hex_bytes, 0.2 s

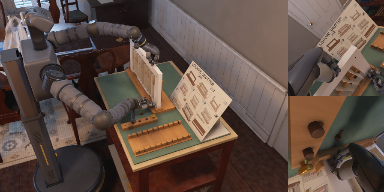R 43 1126 1315, 92 17 34, -37 64 68, 3, tips 16 38 123, 24 56 125, 6 57 124, -10 43 56, -22 42 51. L 43 874 1387, 2 100 0, -100 2 2, 0, tips 9 -43 123, 19 -45 124, 6 -44 67, -10 -41 59, -22 -40 54. Base. Camera 1191, -1 63 78, 100 1 0

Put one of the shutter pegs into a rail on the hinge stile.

81D7E98027FC80B805FFF800800800800800800800800800800800800800800800800800800800800800FFF800800800800800800800800800800800800800800800800800800
